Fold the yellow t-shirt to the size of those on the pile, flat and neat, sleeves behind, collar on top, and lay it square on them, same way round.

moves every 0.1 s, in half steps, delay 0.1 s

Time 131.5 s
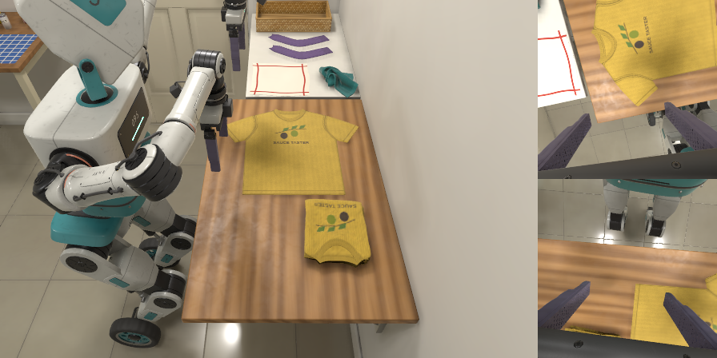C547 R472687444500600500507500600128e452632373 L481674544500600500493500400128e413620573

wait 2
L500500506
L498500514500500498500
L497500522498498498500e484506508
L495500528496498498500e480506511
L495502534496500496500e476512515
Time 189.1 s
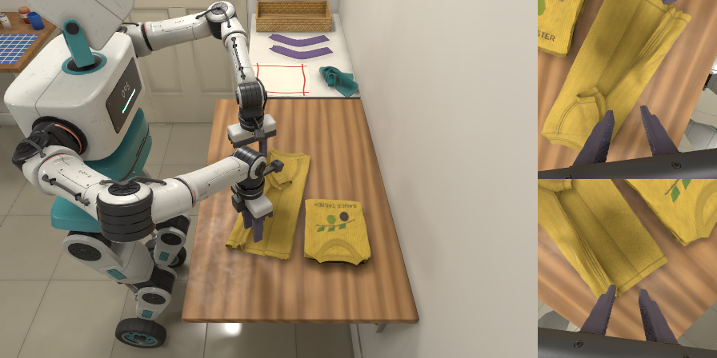C547 R494722402500600500549500413042e447630348 L493717456500600500411500455046e472633527

R494504500500534500500 L461500465500476500500e501490470
R494504500500532500500 L461502465500476502500e499486468
R496504500500532500500e498494502 L461504463500478502500e501494468
R496502500502534500503 L463504461500478500500e501500466
R496502502500534500500 L463506461498476500500e501502464
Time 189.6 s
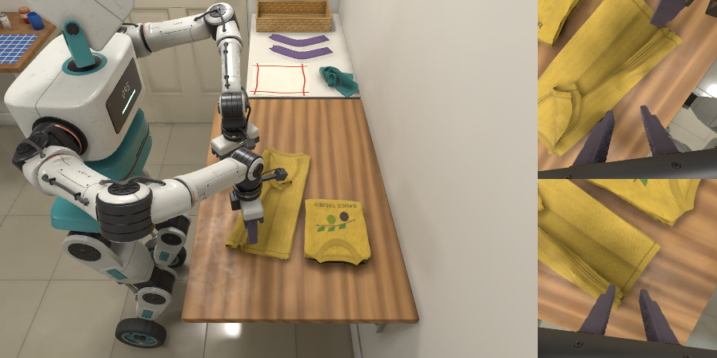C547 R493723401500600500519500402042e447629349 L482718446500600500424500435046e472631518

R494504500500534500500 L463508461498476500500e499500464
R496504500500530500500 L467508463500480500500e499506462
R498502500500518500500 L479504475500488500500e503526482
Le508548504
Le508560514
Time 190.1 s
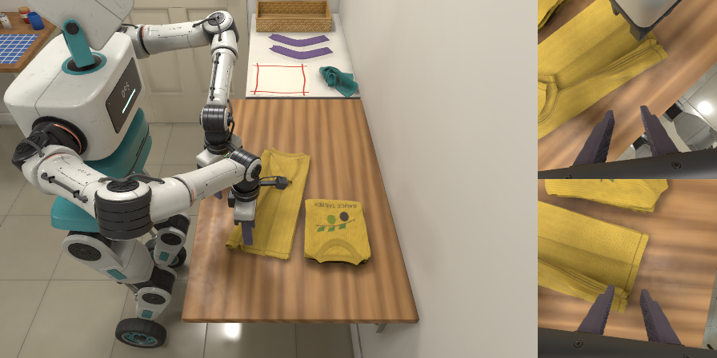C547 R492724401500600500491500400045e447628349 L473719436500600500437501422046e473633509

R500500500500500500500 Le506566512
Le502564508
R498502500500506500500 L494504492500496500500e500550498
R496504500500520500500e500502500 L479508475500486500500e499530474
R498502500500524500500 L469508459500478500500
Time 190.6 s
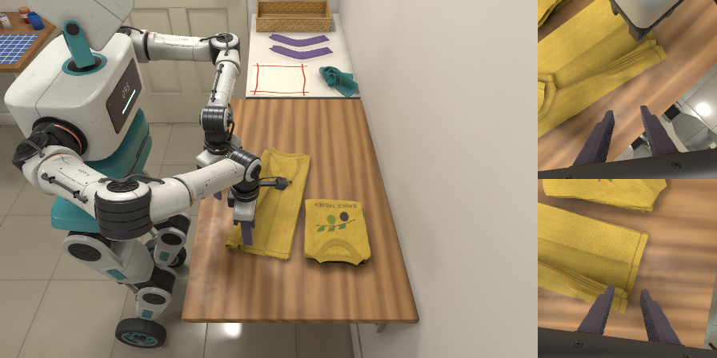C547 R492724402500600500489500401045e446629348 L472720436500600500439500421046e474650511

R496504500 L467510453500476500500
R494508500500504500500 L467516455500478500500
R496506502 L469514453500478500500
R496504502 L469514453500476500500
R494506500 L469514451500476500500
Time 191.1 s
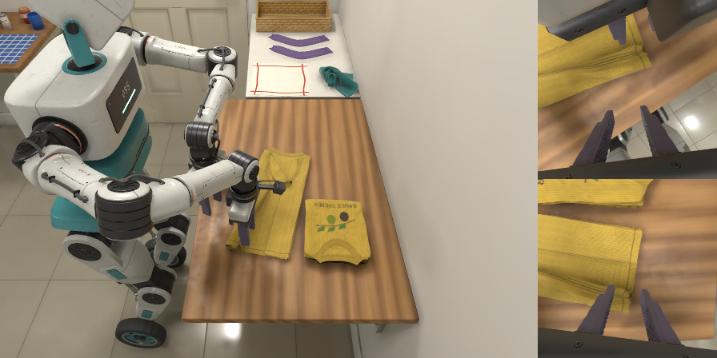C547 R491725402500600500477500403045e447628348 L464723424500600500457500410046e472653498

R494506500 L471516451498478500500
R496506502 L473516449498478500500
R498506502 L479512459500482500500
L489506478
L498502496498498498500
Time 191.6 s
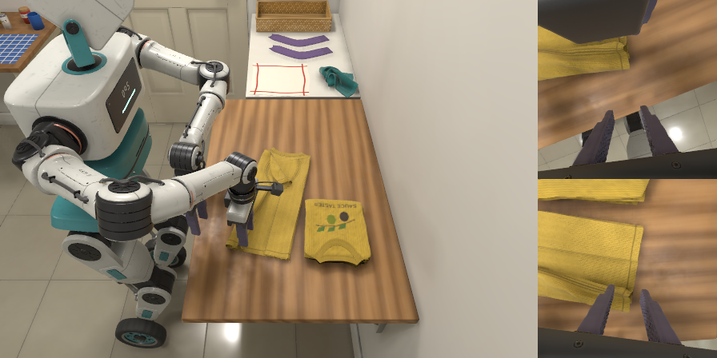C547 R489727402500600500477500403045e447629348 L456727411500600501477501403046e467656485

hold
hold
B503500500
B515500500
B531500500
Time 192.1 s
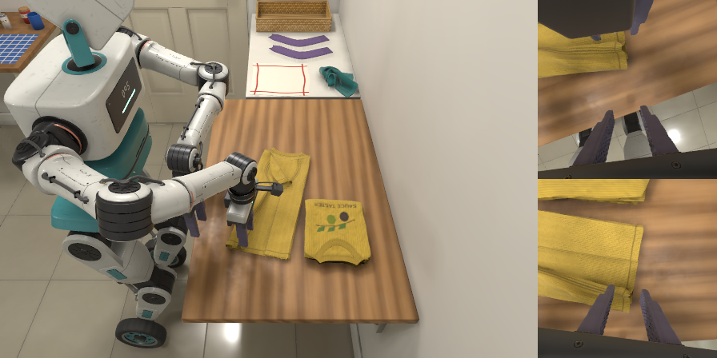C547 R490727402500600500478500403045e447629348 L456727410501600500478500403046e467656484

B543500500
B548500500
B544500500
B533500500
B517500500
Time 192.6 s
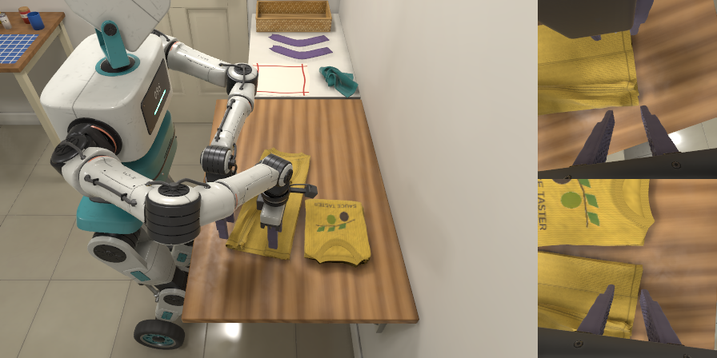C547 R512727401500600500477500403045e469629347 L478727408500600500478500403046e489656483

L496498498500500500500
hold
R498498500
hold
hold
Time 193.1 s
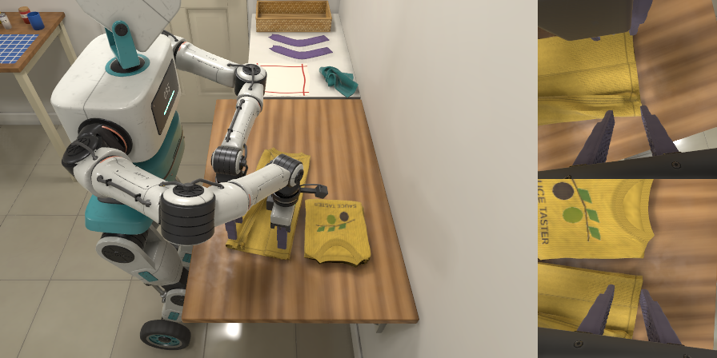C547 R515727400500600500478500403045e473629346 L482727408500600500478500403046e493656482

hold
R500516500 L500516502
R500534502500500500503 L500534502
R498538502 L500538502
R498532502 L498534502500500500503
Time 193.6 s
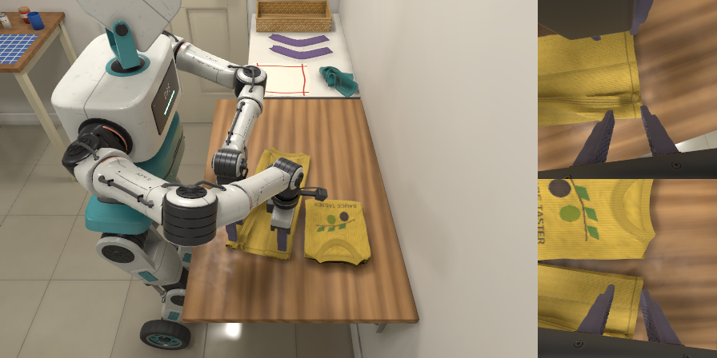C547 R515731400500600500478500403045e474631347 L482731408500600500478500403046e493658483

R500528502 L498528502
R500524500 L500524502
R500518500 L502518500
R500514500 L500516500
R500514500 L498514500500500500497
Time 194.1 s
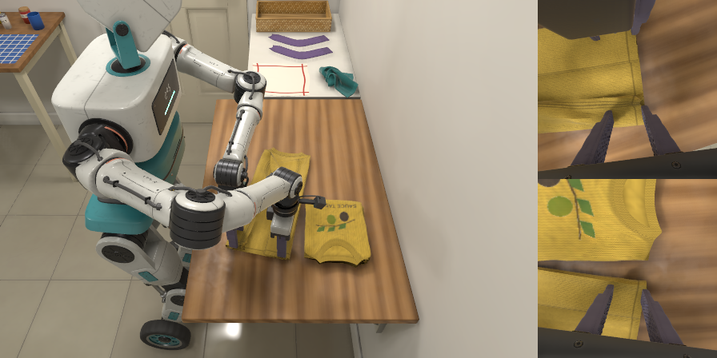C547 R515738401500600500477500403048e475634348 L482738409500600500478500403049e492662483

R500512500 L500512500500500500496
R500510500 L500510500500500500509
R500508500 L500508500
R500506500 L500506500
R500506500 L500506500
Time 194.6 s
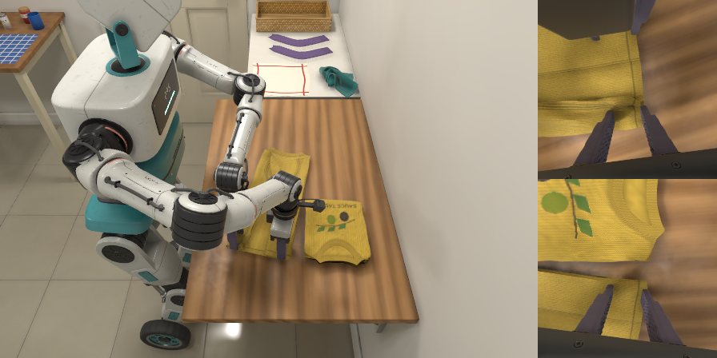C547 R515741401500600500478500403048e476636348 L482741409500600500478500402047e491664483

L500506500
R500506500
hold
hold
R500506500500500500494 L500506500500500500494
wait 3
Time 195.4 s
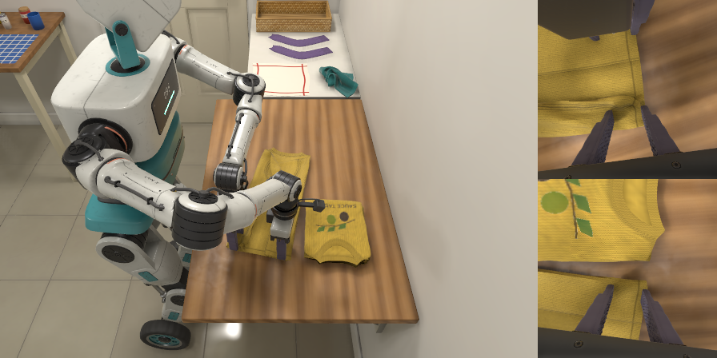C547 R515741401501600500478500403048e476636349 L482741408501600500478500403048e491664483

hold
hold
R500506500500500500495 L500506500500500502495
hold
hold
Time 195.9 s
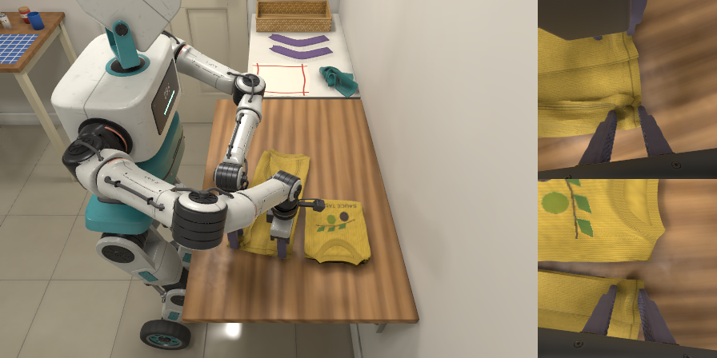C547 R515741401501600500478500403037e476636349 L482741408500600499478499403037e491664483

hold
R498506498500500502494 L500506500500500500494
hold
hold
hold
R500506500500500500495 L500504502502500500494
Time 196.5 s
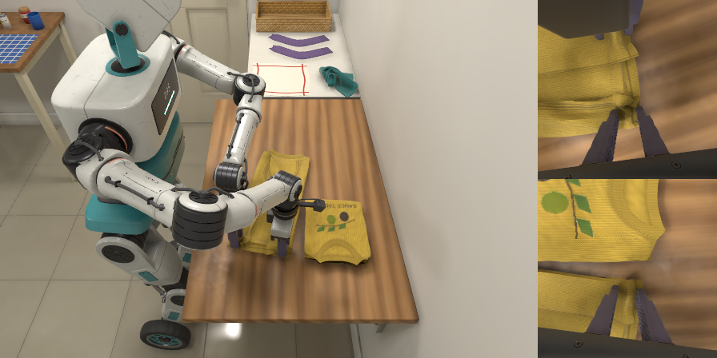C547 R515741401500600500478500403031e476636349 L482741408500600499478499403032e491664483

hold
L500506500
L500506500500500502500
R498506498500500500494 L500504500500500502495
hold
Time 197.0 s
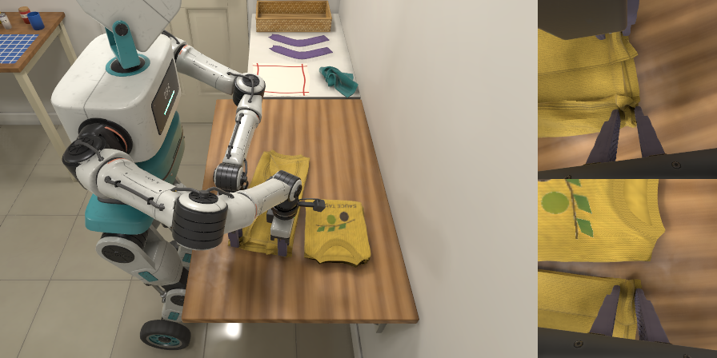C547 R515741401501600500478500403021e476636349 L482741408500600500477500403021e491664482

hold
hold
R500506498500500502494 L500504502500500500494
hold
R498506500500500500500
hold
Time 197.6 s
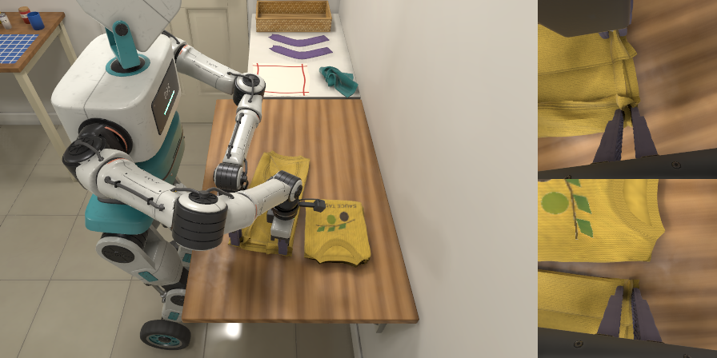C547 R515741401500600500478500403015e476636349 L482741408500600500477500403015e491664483

R498506498500500500495 L500504500500500500495
hold
hold
hold
R500506498500500502497 L500504500500500502497
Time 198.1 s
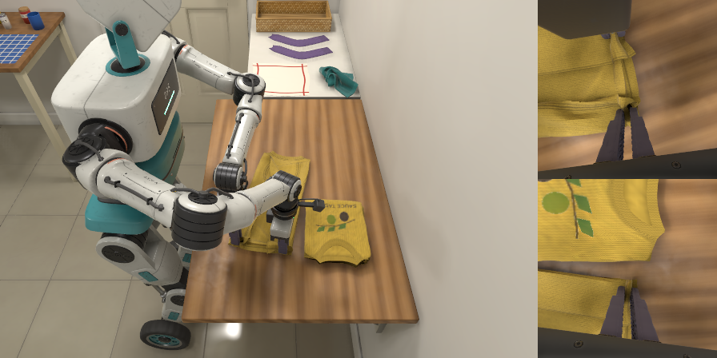C547 R515741401501600500478500403011e476636348 L482741408501600499477500403011e491664483

R500506498500500502497 L500504500500500502497
hold
hold
L500504500502500500495
hold
hold
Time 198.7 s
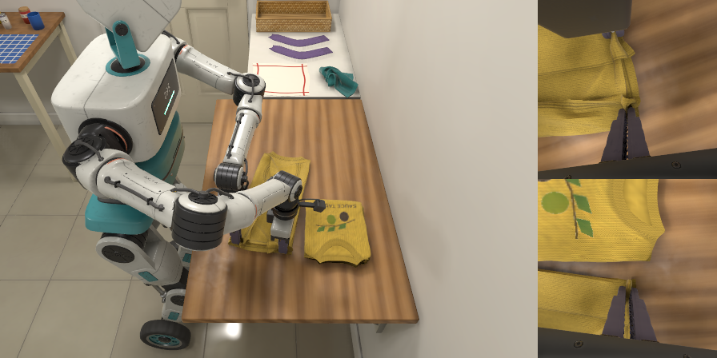C547 R515741401500600500478500403008e476636348 L482741408500600500477500403003e491664482

hold
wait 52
R500494500 L502492502498500500500
R500480502 L502480504496500502500
R500472504500500498500 L502472506
R500470506 L502470508498500500500
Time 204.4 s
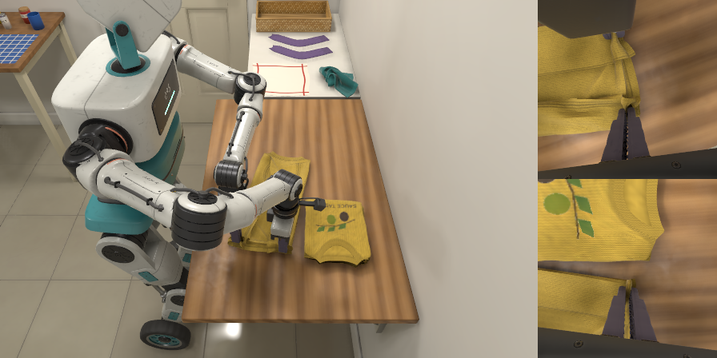C547 R515739401500600500478500403008e476635348 L482739409500600498477498403003e492663484

R500470508 L500470506496500500500e510480516
R502470510 L502470508
R504470510 L504470512498500502500
R502470512e500478508 L502470512496500502500
R502468514 L504468514
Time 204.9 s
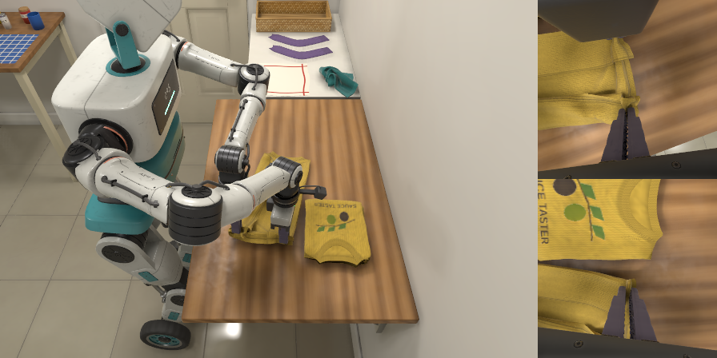C547 R516730403501600500478500403008e475631348 L483730411499600496477496403003e495659488

R502466516498500498500 L504466516496500502500
R505462520 L505464520494500502500
R507462524 L507462524
R507462528 L507462528496500502500
R507464530 L507464528494500502500
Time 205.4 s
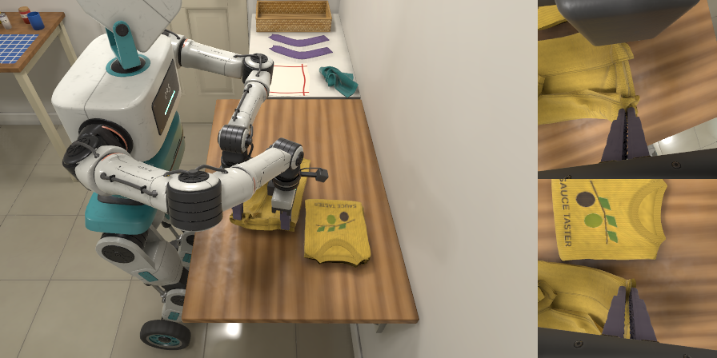C547 R517720408502600499478500403008e475625351 L484721416498600491477491403003e498655496

R507466532500500498500 L509466532
R507468532 L509468532496500500500
R507472532 L509474532494500502500
R509478532 L509478532
R509484532 L507484532496500502500e503488544
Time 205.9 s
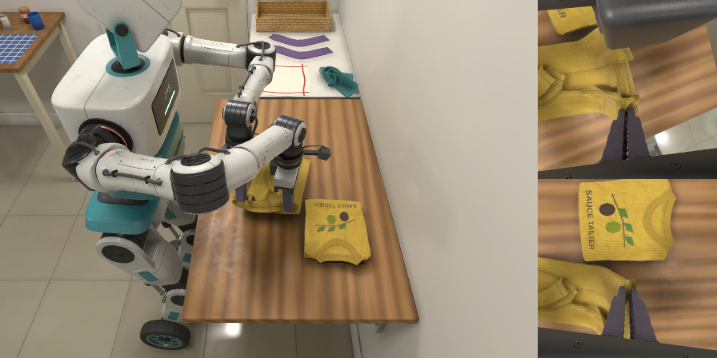C547 R519711417503600499478500403008e478621357 L486711425497599486477486404003e500652508

R507486532500500498500 L507486530494500502500e501492546
R507486534 L509486532
R509488534 L509488534496500502500
R509490534 L509490536494500500500
R507490536500500498500 L509490536494500500500
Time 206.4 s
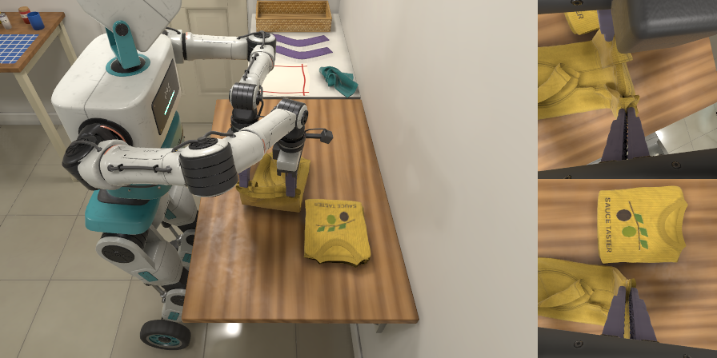C547 R521707426504600499478500403008e481620365 L488707434496598482478481404003e500651520

R507492538 L509492536496500502500
R509492536 L509494536496500502500
R509496536 L509496536494500502500
R509498538500500498500 L509498536494500502500
R509502538 L509502538496500502500
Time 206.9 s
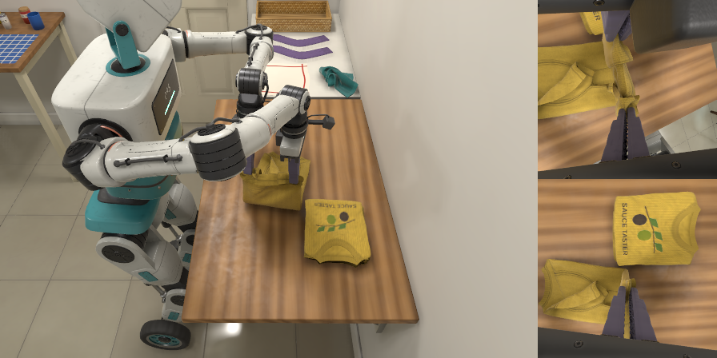C547 R523705436505600499477500403008e484619374 L491705444495597476478476405003e497652534

R509506538 L509506538496500500500
R509510538502500498500 L511510538494500500500
R509514540 L511514540494500502500
R509518542500500498500 L511518542496500502500
R511520542 L509522542496500502500
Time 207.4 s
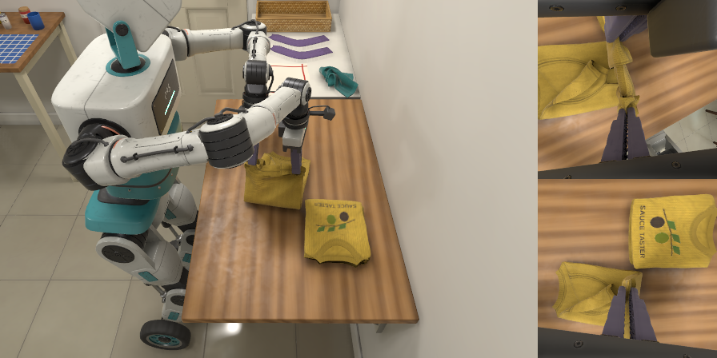C547 R525707447506600499477501403008e487622383 L494707454494596472478471407003e492656547

R511522538500500498500 L509524538494500500500
R509524536 L509524536494500500500
R507524532500500498500 L509522534494500502500
R507522530 L509522530
R507522528 L507522526496500500500
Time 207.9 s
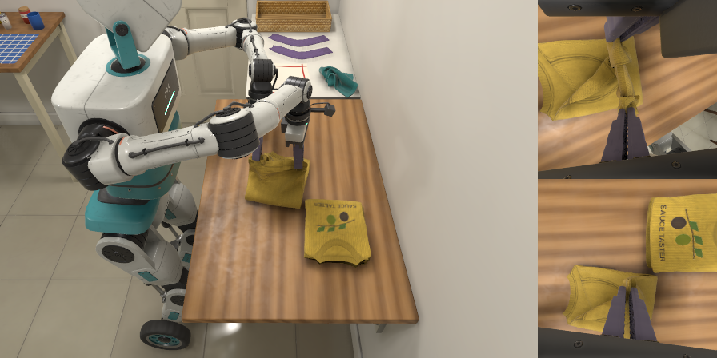C547 R528713457507600498477500403008e489627394 L496713465492594467479466408003e484660560

R507522526 L507522524496500500500
R507522524500500498500 L507522524
R507522524 L507522524498500500500
R505524524 L505524522496500500500
R505524522 L505524522
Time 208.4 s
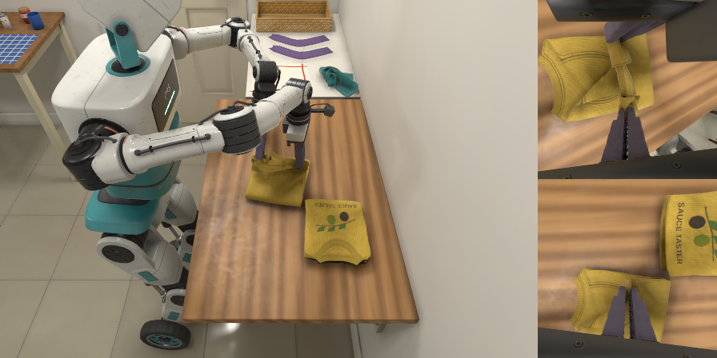C547 R530719464508600498477500403008e489632402 L498719472492593464479463409003e478662566

R505524520 L507526522496500502500
R505526518 L507526520
R507526518500500498500 L505526518
R505526518 L504526516498500500500
R504526516 L502528514496500500500e484500514
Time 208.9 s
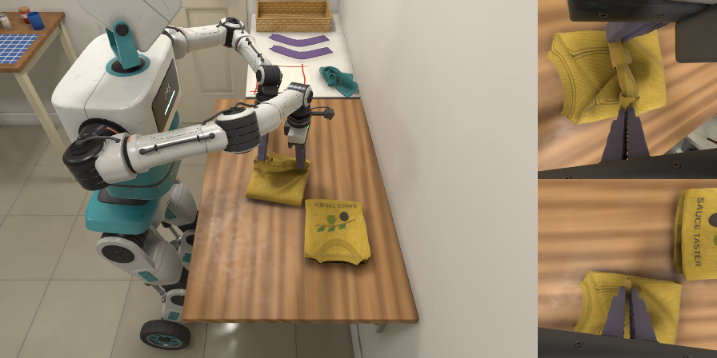C547 R531727470508600498477500403008e489638409 L499727477491592462479461410003e472664571

R502528514 L502528514496500500500
R502530512 L504528512496498500500
R502528510500500498500 L504528510
R502516504 L502516506498500500500
hold
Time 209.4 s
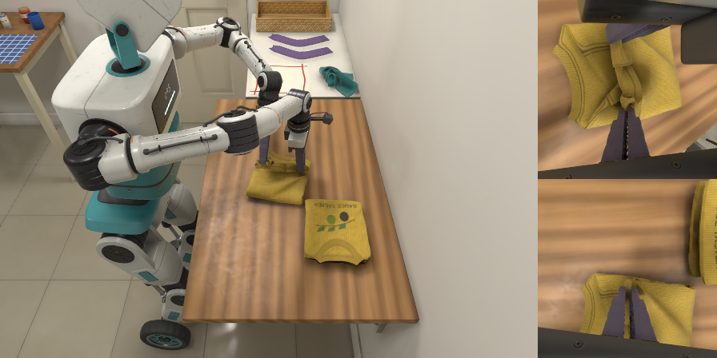C547 R532734474509600498477500403008e489644414 L500735481491591459480458411003e469666573

R500500500
hold
L500500500
R500502500 L500502504
R500502498 L500502506
R500504498 L502502506
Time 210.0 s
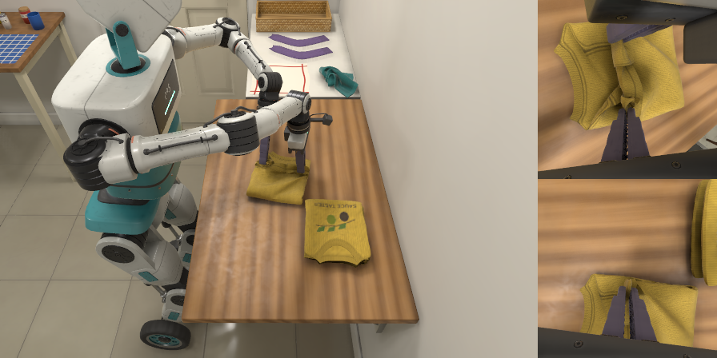C547 R532735474509600498477500403008e489644414 L500735482491591459480458412003e468666574

R500502498 L502502506
R500502498 L502502506
R500502498500500500505 L500500504502500500510
L500500502506500500507
R500500500500500500512 L500500500510500498517
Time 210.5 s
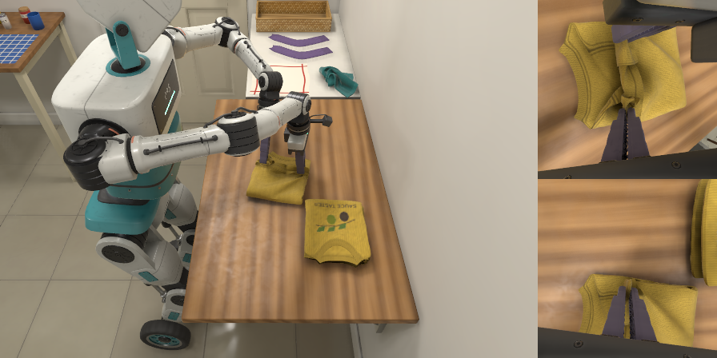C547 R532736473509600498477500403010e489644414 L501735483491591460480459411003e467666574

L500498500512500498500
R500498500500500500510 L500498500514500498520
L498498500514500498500
R500498500500500500510 L500496498512500496528
L500496500512500496500
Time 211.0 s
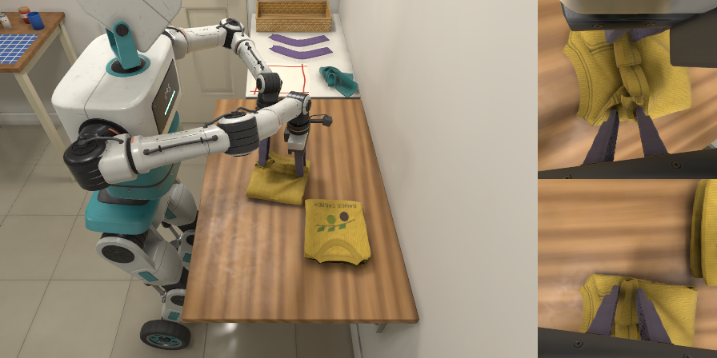C547 R532735473509600498477500403039e489644414 L501735483493595471479470407039e472665571

R500498500500500500510 L500496500514500498511
R500498500 L500494500514500498500
R500496500 L500494500512500498500
L500496500508500498500
hold
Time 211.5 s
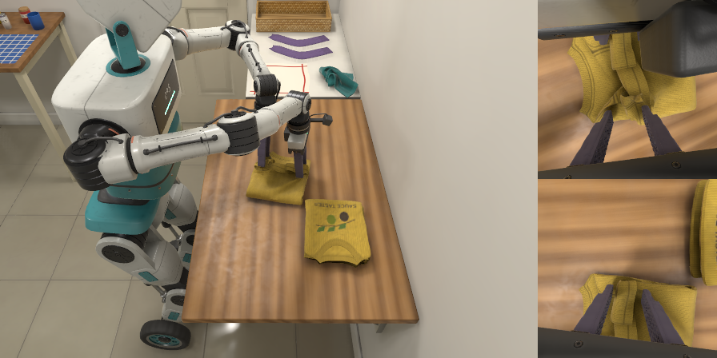C547 R532735473509600498477500403050e489644413 L501734483496598482478482404050e477664566

hold
hold
R498500496506500500500e504486486 L500498492510500498500
R496498494510500498500e507484468 L502494486520500495500
R496496494512500496500 L501492482524500493500
R494498496514500498500 L500494484526500493500
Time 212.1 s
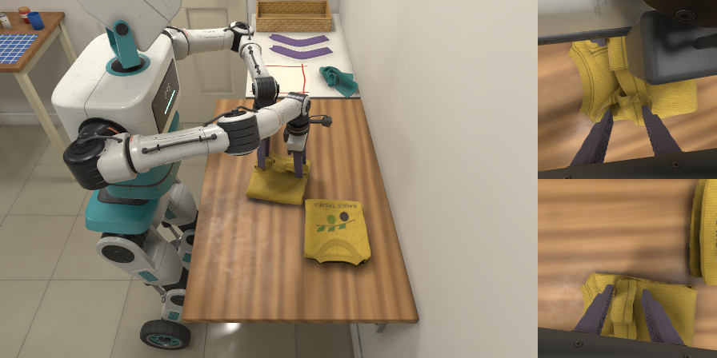C547 R531734473510599502477504403050e489641410 L501733482498600490478490403050e482664560

R496498498514500498500 L502496488526500495500
R496498498514500498500 L502498490524500495500
R496498498514500498500 L500498492524500493500
R498498500514500498500 L500498496524500493500
R498500500512500498500 L500502498518500495500
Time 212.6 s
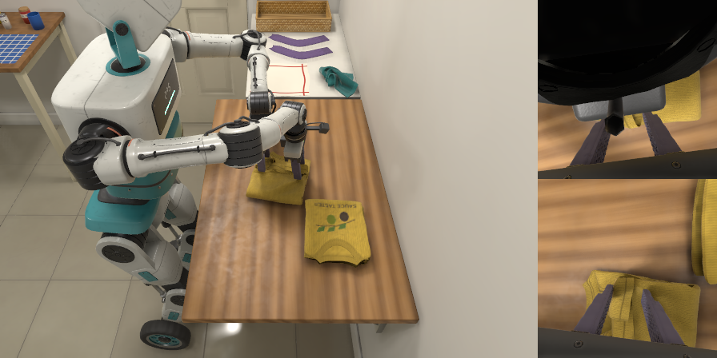C547 R530734472513598515478517404050e491639399 L501732478504599514478515404050e492663544

R498502502512500498500 L500506500514500498500
R498504502512500498500 L502506502512500498500e511490474
R498504502512500498500 L502508502510500498500e511482476
R500502502512500496500 L500508502510500498500e509484476
R500502504510500498500 L500506502510500498500e509484472
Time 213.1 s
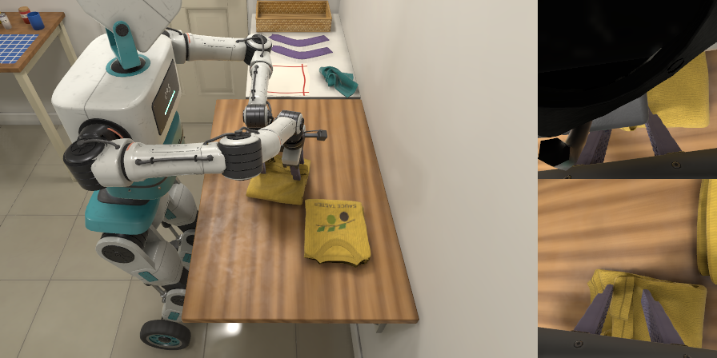C547 R530734472515595526478529407050e491640391 L501733478507596528479529407050e496661534

R500502506508500500500 L500504504508500498500
R502500508 L502502508e502488500
R502500512502498498500 L502500514e500482508
R502500516502498498500 L502500516e500478510
R502500516504500500500 L505500518502500500500
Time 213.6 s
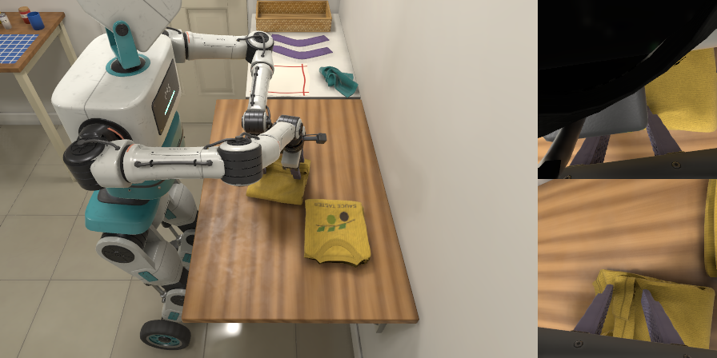C547 R530734474517593532479535409050e491641389 L501734480508594534479535409050e497657531

R503500520 L505500520502500500497
R505500522502500498500 L505500524500500500509
R505500524502500498500 L507500526500500500500
R505500524504500500500 L507500526502500500500
R505500524504500500500 L507500526
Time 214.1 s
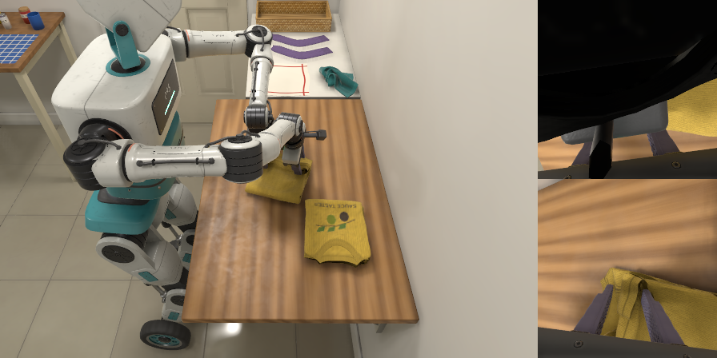C547 R531734480518592535479538410050e491643393 L503734486508594534479535409048e496655536

R507498524 L505502526
R505498526502500498500 L505502528502500500500
R505500524504500498500 L507500526
R507500520 L507500522
R505500518504500500500 L505500520
